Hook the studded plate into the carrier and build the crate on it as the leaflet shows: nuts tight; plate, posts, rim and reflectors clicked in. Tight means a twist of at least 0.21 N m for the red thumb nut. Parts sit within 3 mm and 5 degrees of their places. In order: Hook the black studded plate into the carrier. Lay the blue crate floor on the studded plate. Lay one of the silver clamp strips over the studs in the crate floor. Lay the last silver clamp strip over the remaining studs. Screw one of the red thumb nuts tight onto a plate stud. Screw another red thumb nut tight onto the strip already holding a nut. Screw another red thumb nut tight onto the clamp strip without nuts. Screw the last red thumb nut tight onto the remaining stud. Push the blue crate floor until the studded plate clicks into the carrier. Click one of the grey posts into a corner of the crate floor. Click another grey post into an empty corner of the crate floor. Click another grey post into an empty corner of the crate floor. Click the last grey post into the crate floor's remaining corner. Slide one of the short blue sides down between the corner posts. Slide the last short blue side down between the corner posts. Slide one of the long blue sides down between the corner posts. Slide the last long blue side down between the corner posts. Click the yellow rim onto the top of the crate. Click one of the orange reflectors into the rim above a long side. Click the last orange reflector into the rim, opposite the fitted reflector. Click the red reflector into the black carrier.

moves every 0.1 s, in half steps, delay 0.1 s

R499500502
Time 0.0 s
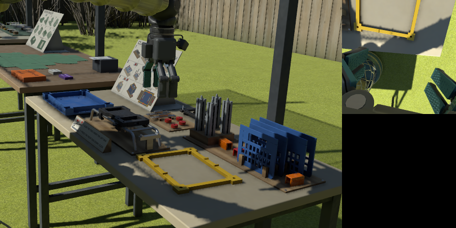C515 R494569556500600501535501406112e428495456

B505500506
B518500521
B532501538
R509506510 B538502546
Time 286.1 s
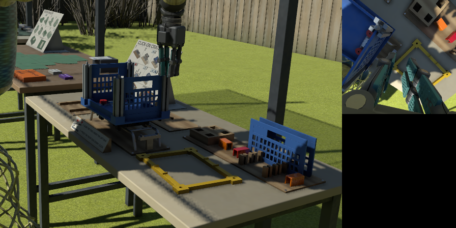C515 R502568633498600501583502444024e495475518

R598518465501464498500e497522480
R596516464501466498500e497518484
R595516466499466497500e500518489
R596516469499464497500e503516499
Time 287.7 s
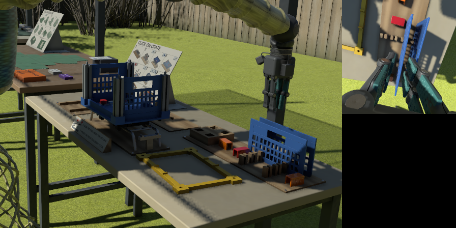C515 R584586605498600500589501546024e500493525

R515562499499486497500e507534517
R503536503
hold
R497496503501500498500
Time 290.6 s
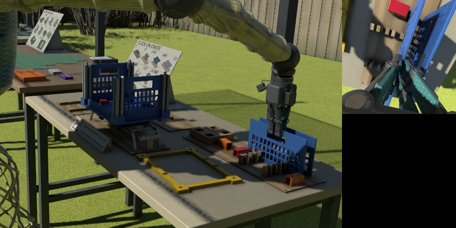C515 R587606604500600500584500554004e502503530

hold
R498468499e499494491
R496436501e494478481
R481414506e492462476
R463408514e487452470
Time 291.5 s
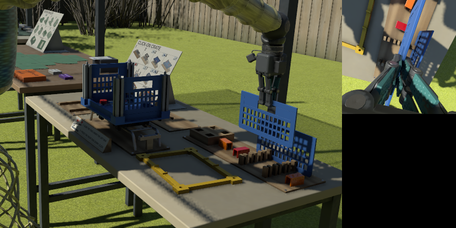C515 R575581608501600500584499554004e499491520

R416440534
R416440532
R416440532e488476481
R416440532e490482486
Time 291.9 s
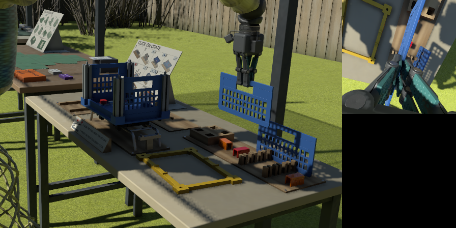C515 R558568615501600500584499554004e495483514

R416442532
R416440534
R416440534
R416440534
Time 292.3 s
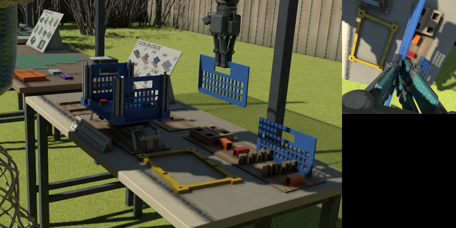C515 R540555621501600500584499554004e493477511

R416444534e495476502
R413448535e496478505
R409456535e497476509
R406462536e499476515
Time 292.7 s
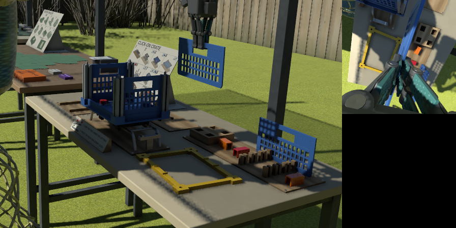C515 R521542628501600500584499554004e491471512

R403470540501500503500
R400480541
R400486541
R400488541e506476536
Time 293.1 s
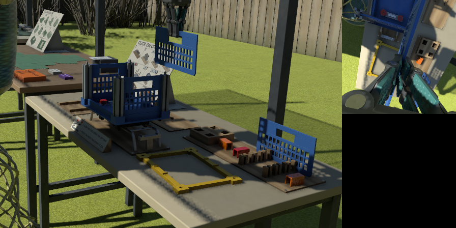C515 R500536635500600501584499554004e491465515

R399490538e507478541
R399490538e505474544
R399488538e505472551
R400488541e505468557
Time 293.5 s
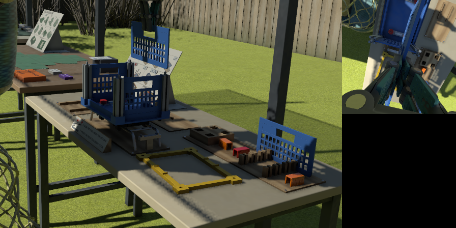C515 R479533643500600501584500554004e492459524

R400488541e503466563
R400492541e502466566
R400498541501498503500e500468572
R404508538e500472577
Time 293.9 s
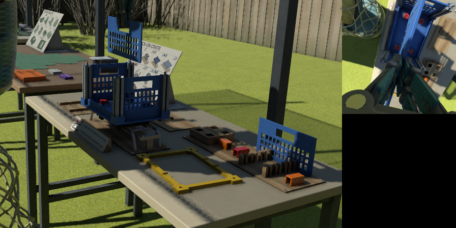C515 R457531651500600501584500554004e492452538

R423536530e507490570
R450556520e511508559
R473544510e509514533
hold
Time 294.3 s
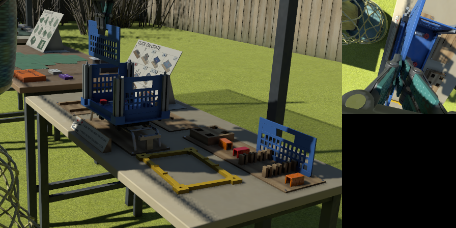C515 R440537657499600500584500555004e493449553

hold
hold
hold
hold
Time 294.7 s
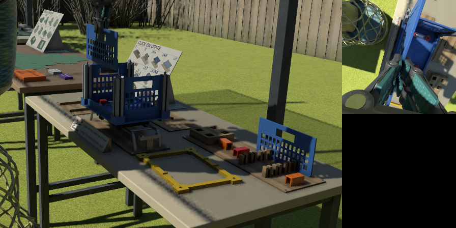C515 R439539657499600501584501555004e493450554

R502502501
hold
hold
R499500502
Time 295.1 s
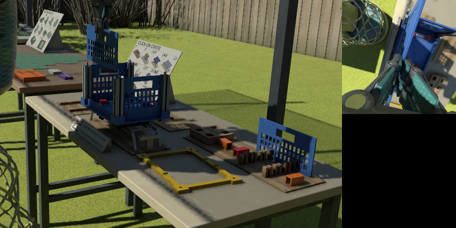C515 R439540658499600501584501555004e493450554

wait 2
R501512496498500499500
R505526493
R503528497
R501524498
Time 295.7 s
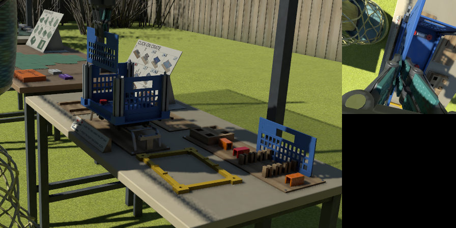C515 R440543657499600500584501555004e494451554

R498518499
R498514499e505512504
R500508500
hold
